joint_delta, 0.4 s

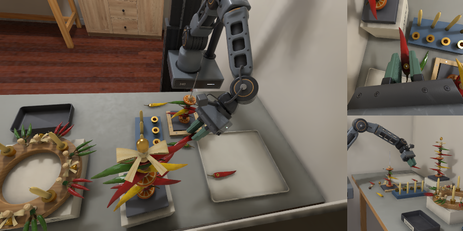R joints -1 32 89 -54 54 -81, 615 -113 981, 27 -65 -71, -92 -39 0, 18. Torso joints 440. Base. Camera 854 -263 1392, -59 18 -78, 13 98 13

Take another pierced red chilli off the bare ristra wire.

R500631475434456630497 B500500500
